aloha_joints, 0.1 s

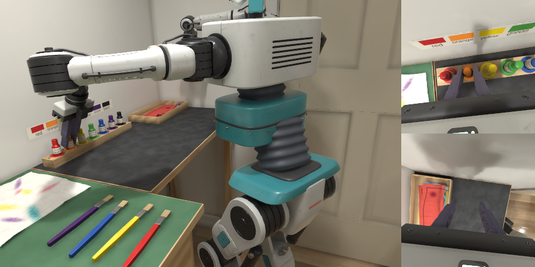R joints 112 12 -115 56 -73 86 -81, 619 -154 177, 13 -16 -98, -86 -50 -4, 60. L joints 91 83 -99 109 65 -69 62, 481 492 56, 38 22 -90, 51 -86 0, 25. Torso joints 306. Base. Camera -541 647 397, 77 -54 -34, -59 -80 -5
[1.597, 1.449, -1.736, 1.897, 1.130, -1.203, 1.083, 0.19, 1.951, 0.206, -1.999, 0.973, -1.278, 1.506, -1.411, 0.47, 0.306, 0.000, 0.000, 0.000]

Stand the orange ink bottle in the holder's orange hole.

[1.597, 1.449, -1.736, 1.897, 1.130, -1.203, 1.083, 0.31, 1.951, 0.206, -1.999, 0.973, -1.278, 1.506, -1.411, 0.47, 0.306, 0.000, 0.000, 0.000]
